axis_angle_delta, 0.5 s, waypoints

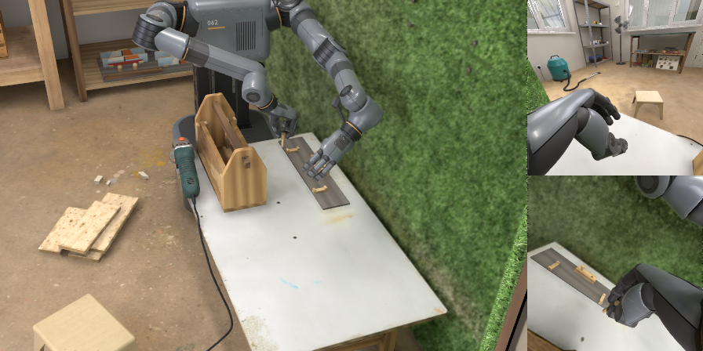R 479 90 553, -2 0 -100, -9 100 0, 5, tips 16 36 123, 24 55 124, 6 61 124, -14 42 57. L 741 103 605, -29 -48 -83, -80 60 -6, 36, tips 17 -20 124, 26 -73 125, 6 -73 125, -15 -74 121. Base. Camera 2218 -427 1711, -78 20 -59, 24 97 1

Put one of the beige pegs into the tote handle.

right position: 5.8 -12.5 5.4; rotation: 0.04 -0.24 -0.97 5.6; gripper: 0.0; thumb: 0.1 1.5 -0.5; index: 0.0 -0.5 -0.2; middle: 0.0 -1.0 -0.5; ring: 0.0 0.0 0.0
left position: 0.0 0.0 0.0; gripper: 3.7; thumb: 0.0 0.0 0.0; index: 0.0 0.1 0.0; middle: 0.0 0.0 0.0; ring: 0.0 0.0 0.0
base: 0.0 0.0 0.0
